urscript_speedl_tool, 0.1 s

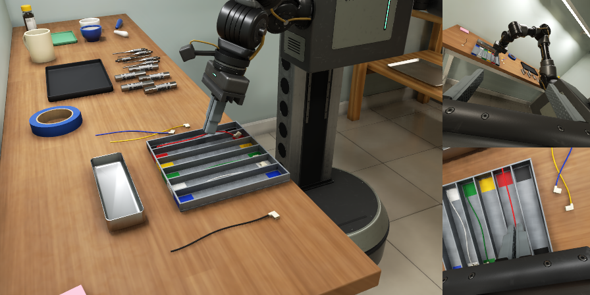R -36 387 739, -33 94 -12, -35 0 94, 2. L 581 167 906, -99 7 -11, -13 -36 92, 110. Camera 436, -2 51 86, 100 4 0

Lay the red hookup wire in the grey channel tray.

speedl(in_tool([-0.019, -0.007, 0.052, 0.00, 0.00, 0.00]), a=5) # right
rq_move(241) # right
speedl(in_tool([0.000, 0.000, 0.000, 0.00, 0.00, 0.00]), a=5) # left
rq_move(0) # left
